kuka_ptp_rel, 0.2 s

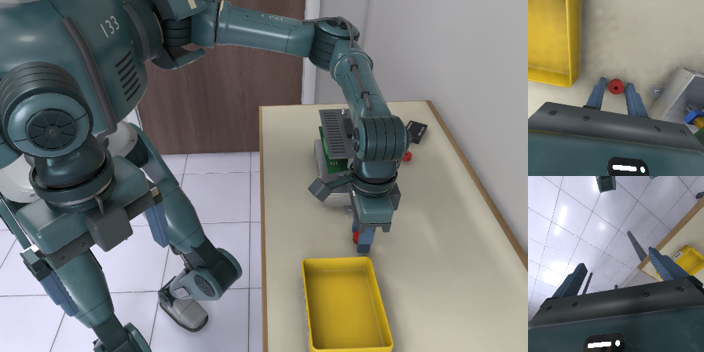R joints 108 42 -90 114 -73 95 -108, 391 -144 946, 0 0 -100, 0 100 0, 110. L joints 76 41 -81 88 79 -89 89, 512 213 773, 0 0 -100, -68 73 0, 35. Torso joints 269. Base. Camera 710 -232 1325, -52 54 -66, 74 67 -3

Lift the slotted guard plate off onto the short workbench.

R: PTP_REL {A1 0.00, A2 0.03, A3 0.00, A4 0.05, A5 0.00, A6 -0.01, A7 0.02}
L: PTP_REL {A1 0.82, A2 0.24, A3 0.53, A4 0.37, A5 0.60, A6 -1.11, A7 0.04}
